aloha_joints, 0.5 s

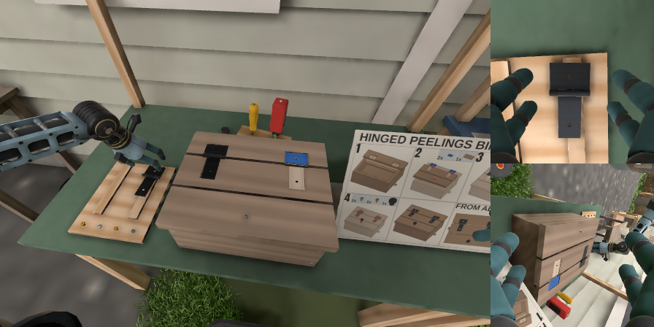R joints 114 111 -95 122 148 -96 -78, 273 -289 320, -8 82 -57, -20 54 82, 99, tips 19 -58 131, 19 58 131, -19 58 131, -19 -58 131. L joints 91 72 -106 99 -101 58 -63, 529 375 81, 33 -2 -94, -6 -100 0, 73, tips 19 45 131, 19 -45 131, -19 -45 131, -19 45 131. Torso joints 676. Base. Head 8 49. Camera 129 11 581, 65 9 -76, 14 -99 0
[1.589, 1.260, -1.844, 1.727, -1.760, 1.010, -1.100, 0.66, 0.019, 0.045, 0.131, 0.019, -0.045, 0.131, -0.019, -0.045, 0.131, -0.019, 0.045, 0.131, 1.997, 1.941, -1.651, 2.137, 2.583, -1.681, -1.363, 0.89, 0.019, -0.058, 0.131, 0.019, 0.058, 0.131, -0.019, 0.058, 0.131, -0.019, -0.058, 0.131, 0.676, 0.000, 0.000, 0.000, 0.138, 0.856]

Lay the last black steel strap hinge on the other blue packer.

[1.567, 1.264, -1.850, 1.719, -1.775, 0.974, -1.105, 0.66, 0.019, 0.045, 0.131, 0.019, -0.046, 0.131, -0.019, -0.046, 0.131, -0.019, 0.046, 0.131, 1.997, 1.941, -1.652, 2.137, 2.583, -1.681, -1.363, 0.89, 0.019, -0.058, 0.131, 0.019, 0.057, 0.131, -0.019, 0.057, 0.131, -0.019, -0.059, 0.131, 0.676, 0.000, 0.000, 0.000, 0.138, 0.856]
